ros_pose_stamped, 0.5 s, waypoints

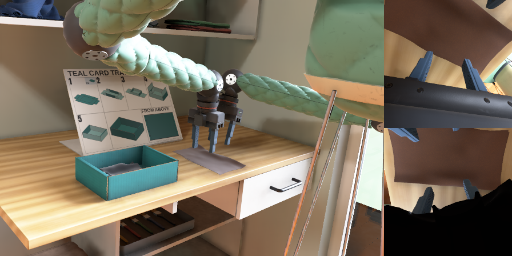R 651 -364 861, -3 29 -96, 99 11 0, 56. L 639 -264 857, 0 0 -100, -99 -11 0, 56. Base. Camera -83 670 1221, 62 -74 -25, -75 -65 7
right_pose: {position: {x: 0.6515, y: -0.3642, z: 0.8609}, orientation: {x: -0.659, y: -0.738, z: -0.098, w: 0.110}}
right_gripper: {position: 0.0564}
left_pose: {position: {x: 0.6394, y: -0.2643, z: 0.8571}, orientation: {x: -0.745, y: 0.667, z: 0.000, w: 0.002}}
left_gripper: {position: 0.0563}
base: {forward: 0.0000, left: 0.0000, turn_left: 0.000}

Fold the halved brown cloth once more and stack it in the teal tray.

right_pose: {position: {x: 0.6386, y: -0.3504, z: 0.8558}, orientation: {x: -0.751, y: -0.637, z: -0.131, w: 0.111}}
right_gripper: {position: 0.0604}
left_pose: {position: {x: 0.6507, y: -0.2737, z: 0.8529}, orientation: {x: -0.645, y: 0.764, z: 0.002, w: 0.002}}
left_gripper: {position: 0.0603}
base: {forward: 0.0000, left: 0.0002, turn_left: 0.000}
